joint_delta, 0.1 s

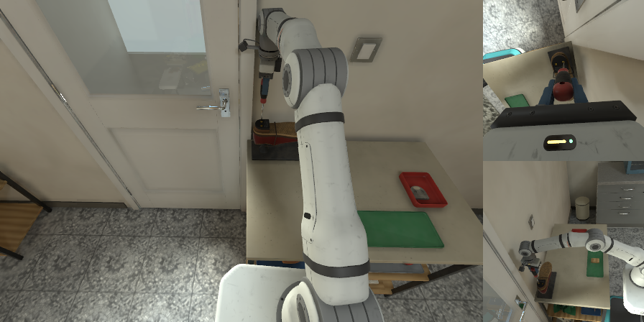R joints -11 48 53 0 76 -74, 751 127 344, 4 0 -100, 100 -9 4, 31. Torso joints 594. Base. Head 5 50. Camera -1 156 820, 64 5 -77, 8 -100 0

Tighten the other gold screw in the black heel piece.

R497503503493498795491 B500500500 E500499
